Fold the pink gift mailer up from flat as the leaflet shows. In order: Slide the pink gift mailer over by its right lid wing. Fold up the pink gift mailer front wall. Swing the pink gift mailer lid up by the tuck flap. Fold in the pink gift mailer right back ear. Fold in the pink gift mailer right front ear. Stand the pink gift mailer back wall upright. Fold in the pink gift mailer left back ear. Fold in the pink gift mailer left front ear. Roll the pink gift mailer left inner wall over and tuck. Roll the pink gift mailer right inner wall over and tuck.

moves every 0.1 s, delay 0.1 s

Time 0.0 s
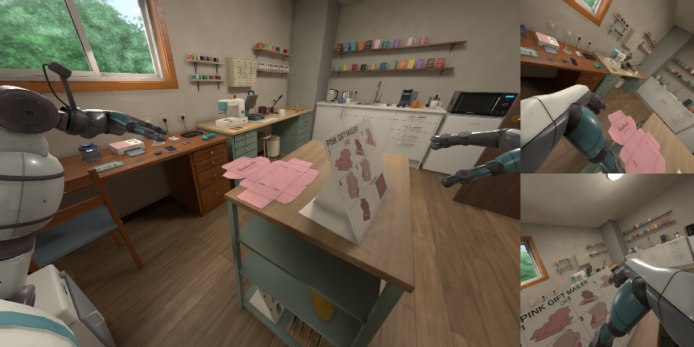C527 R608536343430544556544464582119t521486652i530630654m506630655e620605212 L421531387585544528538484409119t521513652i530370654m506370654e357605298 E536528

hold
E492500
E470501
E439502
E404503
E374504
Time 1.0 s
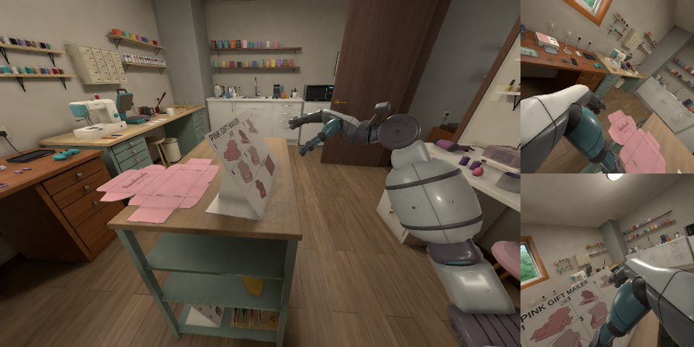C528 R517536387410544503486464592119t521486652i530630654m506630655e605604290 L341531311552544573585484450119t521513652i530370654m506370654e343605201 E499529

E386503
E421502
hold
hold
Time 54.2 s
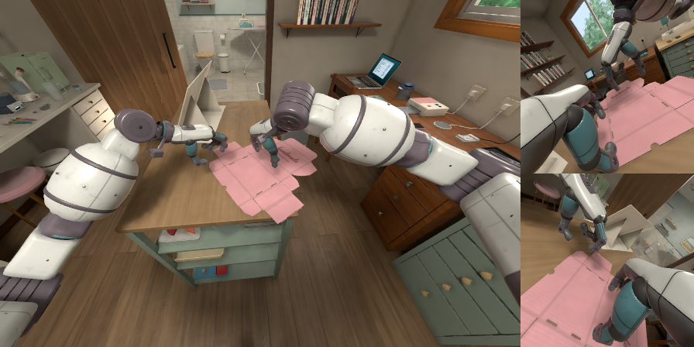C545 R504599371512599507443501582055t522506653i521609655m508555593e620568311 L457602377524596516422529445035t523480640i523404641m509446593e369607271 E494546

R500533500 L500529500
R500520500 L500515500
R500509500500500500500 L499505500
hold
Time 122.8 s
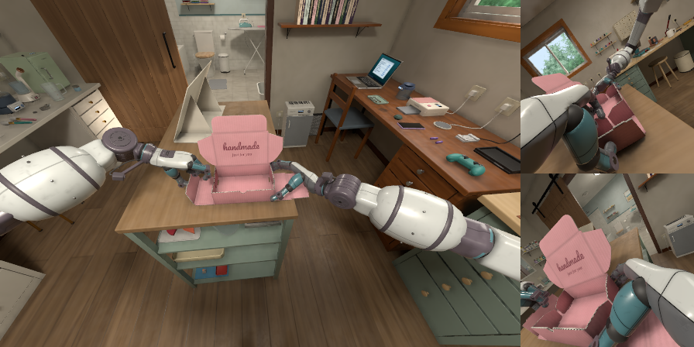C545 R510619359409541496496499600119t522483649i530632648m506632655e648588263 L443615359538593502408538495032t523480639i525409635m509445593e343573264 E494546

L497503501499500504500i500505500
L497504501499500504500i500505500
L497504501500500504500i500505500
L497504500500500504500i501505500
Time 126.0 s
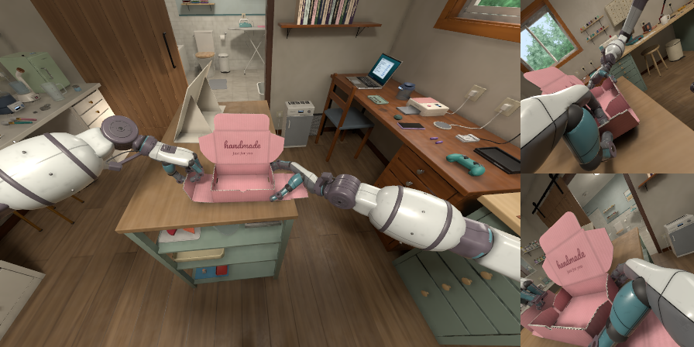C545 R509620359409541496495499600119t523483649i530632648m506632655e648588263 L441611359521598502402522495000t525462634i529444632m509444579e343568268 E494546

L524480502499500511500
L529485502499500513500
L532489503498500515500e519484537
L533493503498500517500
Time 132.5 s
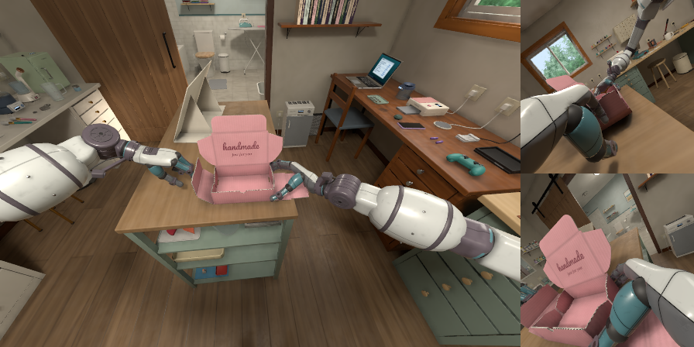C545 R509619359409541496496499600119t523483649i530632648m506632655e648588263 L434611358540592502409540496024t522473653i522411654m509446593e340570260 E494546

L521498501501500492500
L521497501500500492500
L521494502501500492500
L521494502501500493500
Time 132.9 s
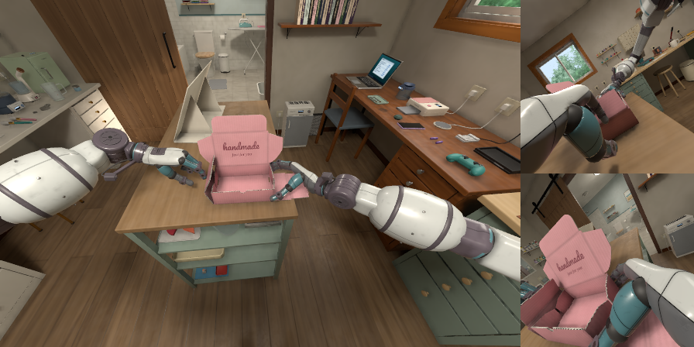C545 R509620359409541496496499600119t523483649i530632648m506632655e648588263 L443609358550587502413550496024t522473653i522412654m509446593e342573262 E494546

L521494502
L522494502500500500500i499499501
L523496502499500504500e504495513
L522501502499500509500e504489516
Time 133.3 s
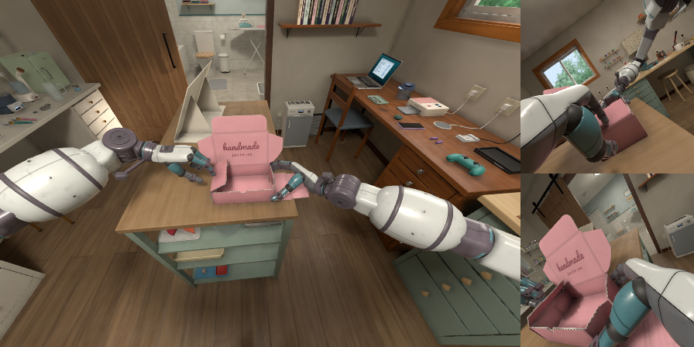C545 R510620359409541497496499600119t522483649i530632648m506632655e648588263 L451606359553585503415553496024t522473653i522412655m509446593e344576264 E494546

L520504502499500512500i499499500
L517507501499500515500
L513511501499500515500
L508512501500500511500
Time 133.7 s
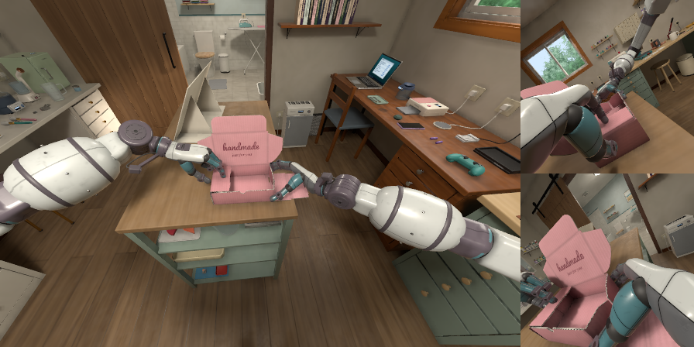C545 R509620359409541497496499600119t522483649i530632648m506632655e648589263 L458609359537593501407538496025t522473653i522411655m509446593e347572272 E494546

L505513501
L502509500
L500506500
hold
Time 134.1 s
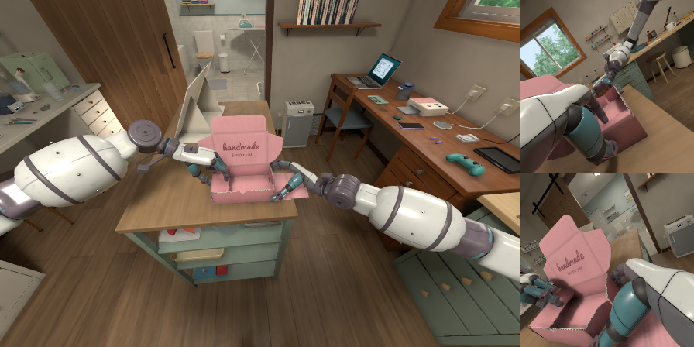C545 R509620359409541497496499600119t522483649i530632648m506632655e648589263 L460613359531595502405532496025t522473653i522410655m509446593e348571275 E494546

Li500501499
Rt498510502i500496502m500483502 Lt500498500i500502500
Rt499503501i500499501m500494501 L497502500500499496500t499495500i500501500
Rt500499500i500500499m500501500 L495502500501499491500t500494499i501507499m500500498
Ri500501499 L493502499501500488500m500500497e496511486
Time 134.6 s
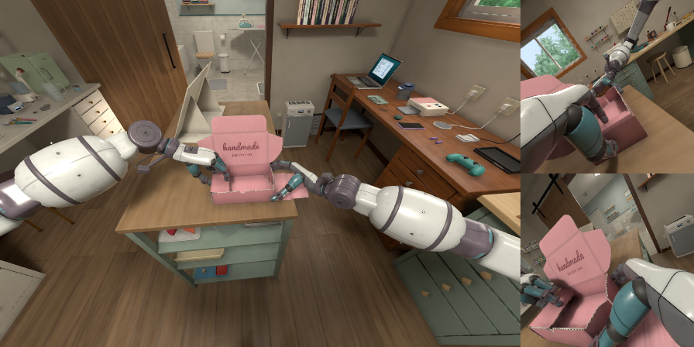C545 R509620359409541497496499600119t522483649i530633648m506632655e648589263 L460613359533594502406533496024t522473653i522410655m509446593e348572274 E494546

Rt500499499i500501499m500500499 L494501499501500488500t501496499i501509498m500500497
Ri500501499m500500499 L495503500500500490500i501506499m500500498
Rt500498498i500503498m500502498 L497505500500500492500t501496500m500500498
Ri499503498 L498507500501500494500i500503500
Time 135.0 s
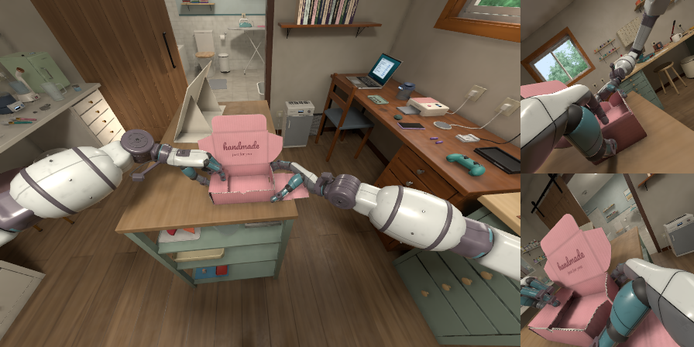C545 R509620359409541496495500600119t523480648i530635647m507635653e648588263 L458613359547588502412547496019t521470653i523415654m509446590e347576269 E494546

Rt500498498i499502498m499502499 L499510500
L500511500500500498500t500496500i500504500
Ri500499500m499500500 L500512500500500498500
Rt500501500m500499500 L499514500t500497499i500505499
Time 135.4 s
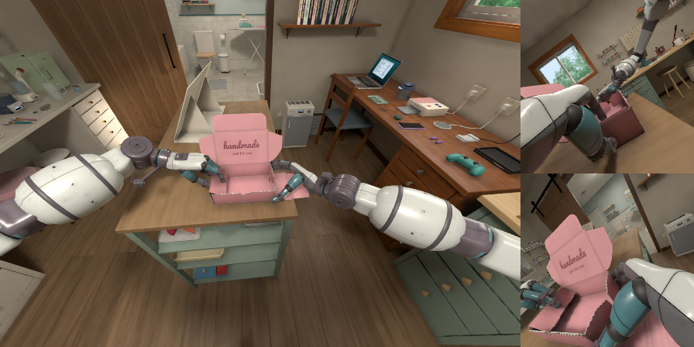C545 R509620359409541496495500600119t522478646i530638644m506637652e648588263 L458615359552586503414552496016t522467653i523416654m509445588e347579267 E494546

Rt500501501 L500517500499500499500t500496499i501506499
L500520500m500501501
L501523500
Ri500498501 L503524500498500506500m500502501
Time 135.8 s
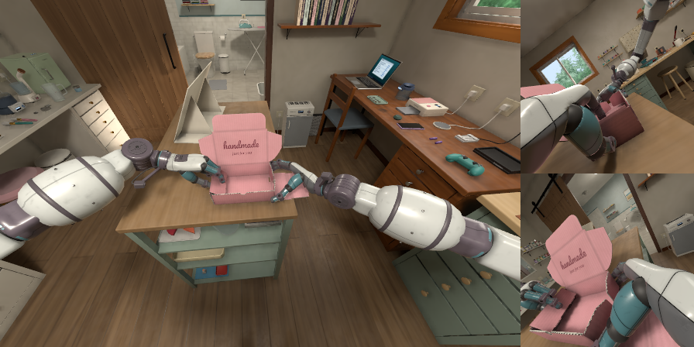C545 R509620360409541496495500600119t522479646i530638644m506637652e648588264 L458616360553585504415553497015t522465652i523416654m509443586e347581267 E494546

Ri500497501m500499501 L499502503500500500500
Lm500504502
R499501502i500497501 Li500505499
L500503500t500496499m500501499
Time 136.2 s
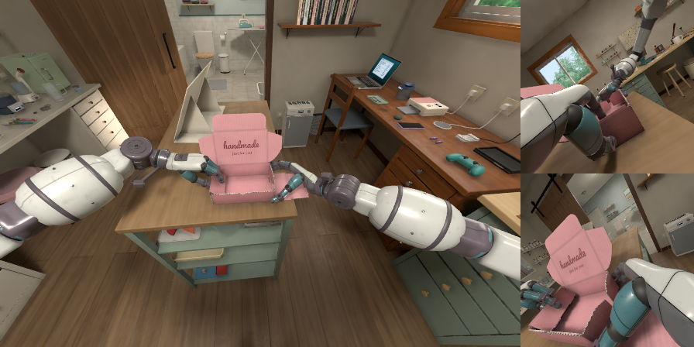C545 R509620359409541496495500600119t523478647i530637645m506636653e648588263 L457616360552586505414552497013t522465652i523418654m509445586e347581266 E494546

Li501506499
Lt500495499m500500498
Ri500498501 Lm500500497
Lt500496500i500504500m500500496
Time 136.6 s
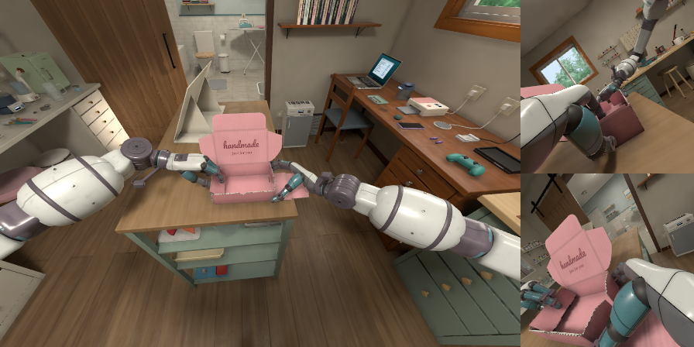C545 R509620359409541496496500600119t523478647i530637645m506636653e648588263 L457616360552585505415552497012t522464652i523419654m509445585e348581267 E494546

Rt500501500 Lt500499500i500502500
Lt500501501i500501500m500500499
Lt500502501i500500499m500500502
L501503499499500499500i500499500m500500504
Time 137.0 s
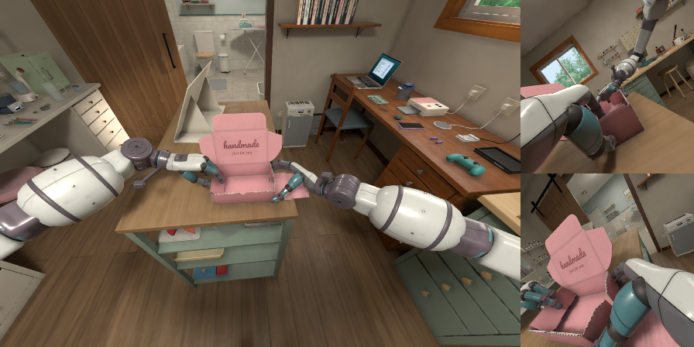C545 R509620359409541496496500600119t522479646i530637645m506636653e648588263 L457616360552585504415552497011t522464652i523419655m509445581e348581267 E494546

Rt500501501 L501505498t500501500m500500504
L501508498498500499500t500501500m500500505
L502510497i500501500m500501505
Ri501498501 L502512497498501501500m500501505
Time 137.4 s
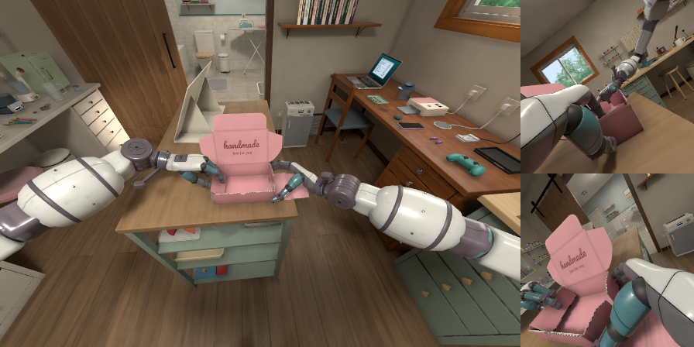C545 R509620359409541496496500600119t522479647i530637645m506636653e648588263 L457616360553585504415553496014t522466653i523417655m509445584e348582266 E494546

Rt501502500 L503514497498501502500t500502500i500499500m499500506
L505516497498501504500m499499507e501497504
L506517497498500507500m499499508
Rt501501500 L507518497498501510500m500500508
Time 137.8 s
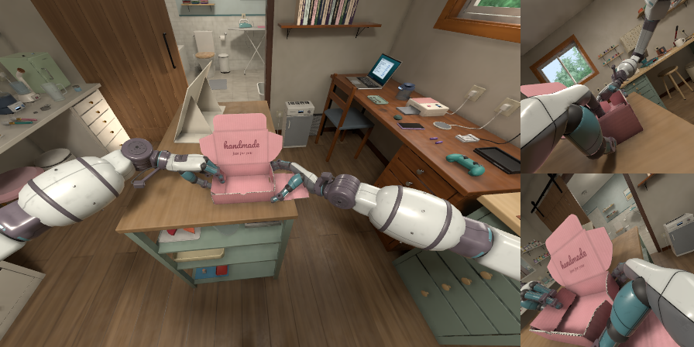C545 R509620360409541496496500600119t522479647i530637645m506636653e648588264 L457617360552586503415552495017t522467653i523414655m509445585e348581267 E494546

Rm500500499 L508519497497501512500m500500509
L509518498497501514500m500500510
Rt502501500 L508517498497501514500
L509518498497501513500m499499511
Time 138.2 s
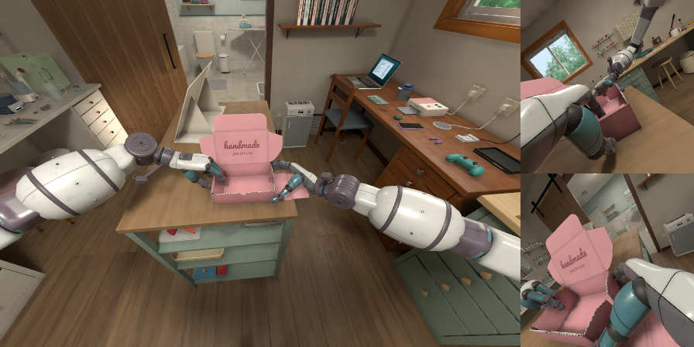C545 R509620360409541496496500600119t522479647i530637645m506637652e648589264 L457618360539592503408539495017t522468653i523415655m509445586e347576271 E494546

Ri500497500 L508518498497501513500m499499512
L507519499497501510500m499499513
Rt502500501 Lm499499514
Rm500500501 Lm499499515
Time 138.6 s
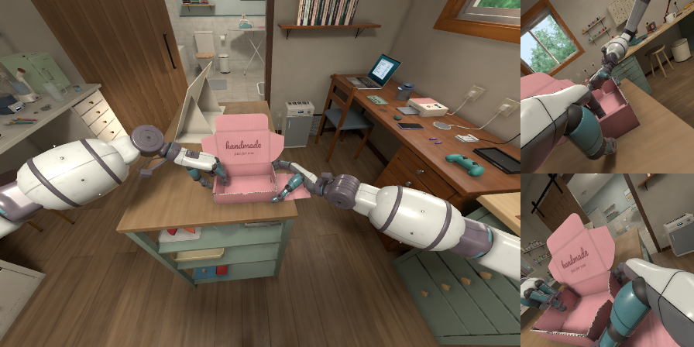C545 R509620360409541496495500600119t522479646i530637644m506637652e648588264 L458618360525597503403525494016t522468653i523415655m509447586e348571275 E494546

Lm499497517
Rt501501500i501498501 Li500501500m500497515
Rt503497497i501505498m500503497 L506518498497502504500t500496500i500505500m500497508
Rt503495497i501511496m500506495 L508516499496502507500i500506500m500497505
Rt498494496i500514494m500507494 L510514499496502509500t500496500i500501500
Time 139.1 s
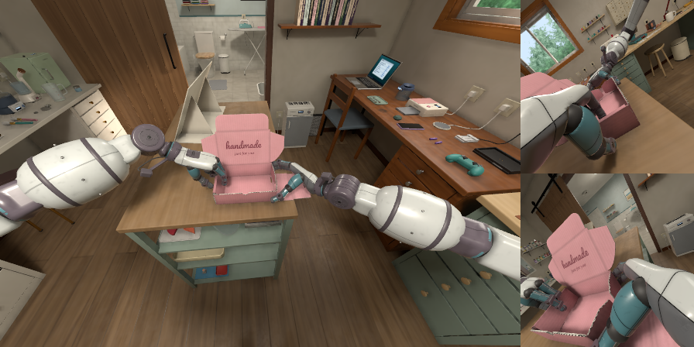C545 R509620360409541496495500600119t524478646i530638644m506637652e648588264 L458617360524597503403524494014t522467653i523416655m509449589e349571276 E494546

Rt496497499i499510496 L508510499497501509500t500496500e507492515
Ri499503499m500502498 L506509499497501508500
L503509499t500497500m500498507
Ri500498502 L500509499498501504500t500496500
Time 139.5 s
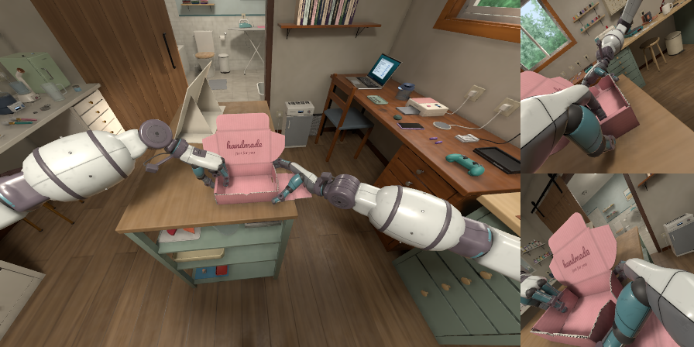C545 R509620360409541496495500600119t522473643i530651639m506644646e648588264 L460617359514599502401514495009t522462653i523417655m509448586e350567280 E494546

Ri500498502 L499509499498501504500
Ri500497502 L499509499t500496500
Ri500497502 L498508499498500503500t500497500
Ri500497502 L498507499t499497500
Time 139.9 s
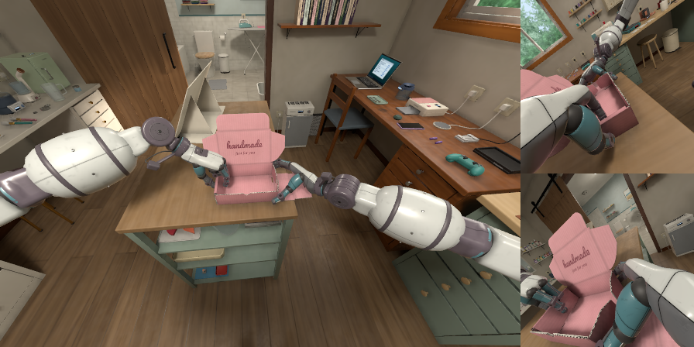C545 R509620360409541496495500600119t521472644i530649641m506644646e648588263 L460617359510600501401510495006t522458653i523416655m509447587e351566281 E494546

Ri500497503 L498507500t499497500
Ri500497502 L499506500t499497500
Ri500497502 L498504499t500497500
Lt500497500
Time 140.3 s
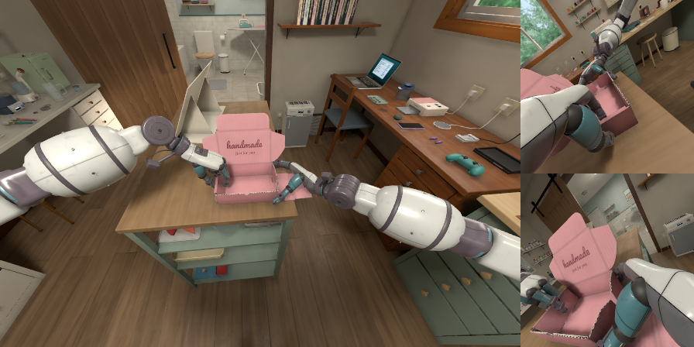C545 R509620359409541496495500600119t521473644i530645644m506644646e648588263 L459617359508600501400508495003t521455653i523415655m509447588e351565282 E494546

L499504500t500496500
L499504500
Lt501493497i502512497m500499502
Lt503480492i504525493m500499499
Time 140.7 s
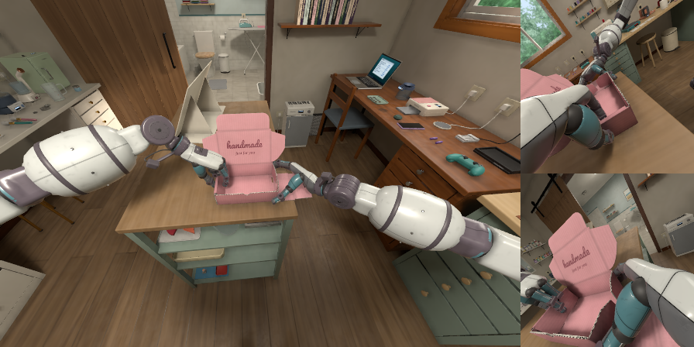C545 R509620359409541496496500600119t521473644i530643645m506644646e648588263 L459617359508600500400508495001t521452654i523415656m509447590e351565282 E494546

Lt504469485i506537486m500500497
Lt504468484i506535486m500500496
Lt504467484i506532487m500500497
Lt504467484i504524490m500500497
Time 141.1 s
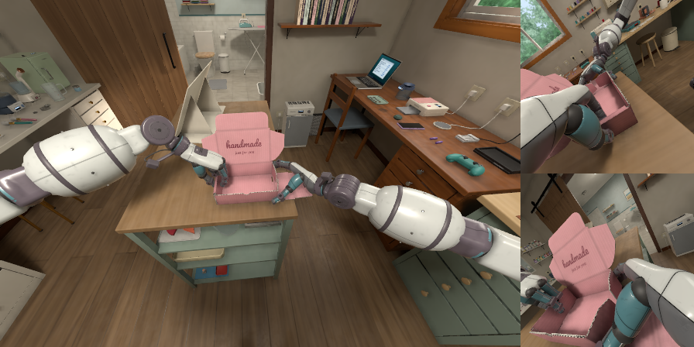C545 R509620359409541496496500600119t521473644i530643645m506644646e648588263 L459617359508600500400508495000t522450652i524427653m509445585e351565281 E494546

Lm500500497
Lm500500497
R500500499 Lm500500497
hold
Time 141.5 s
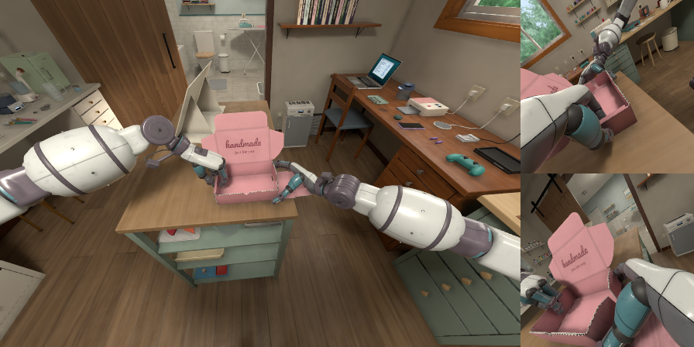C545 R509620359409541496496500600119t521473644i530643645m506644646e648588263 L459617359508600500400508495000t522449652i524426653m509445581e351565281 E494546

hold
hold
L500504500500501501500t504472487i504523491m500499499
Ri501500501 L501505500t503478491i503517494m500499498
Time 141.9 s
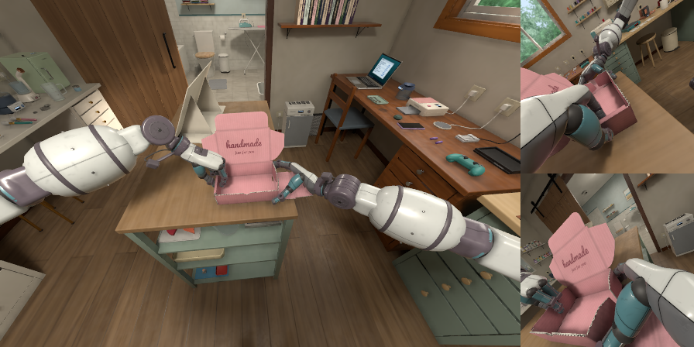C545 R509620359409541496496500600119t521473644i530643645m506644646e648588263 L459617359508600500400508495000t522449652i524426653m509445579e351565282 E494546

L501506500500500502500t502485494i501510497
L501508500t502489496i501505499
Ri501498501 L501510499499500501500t501492497i500503499
L500511499t501494498i500502500m500500501
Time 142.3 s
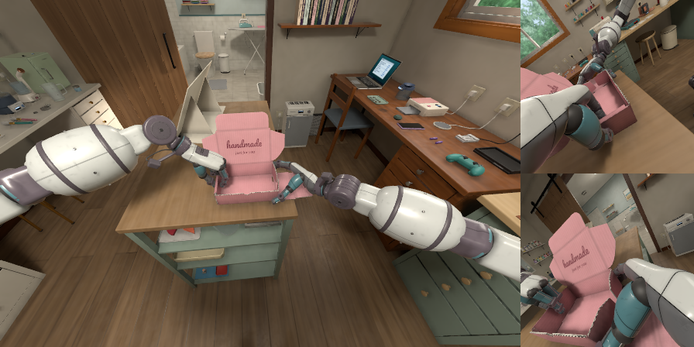C545 R509620359409541496496500600119t521473644i530645645m506644646e648588263 L459618359506600500400506495000t522449652i524424653m509444578e351565282 E494546

L501513499499501501500t501495499i500501500
Ri500498501 L501514500t500497499i500503499
L501515499499500501500t500497499i500502499
Ri500497501 L500517499499500501500t500497499i500501500
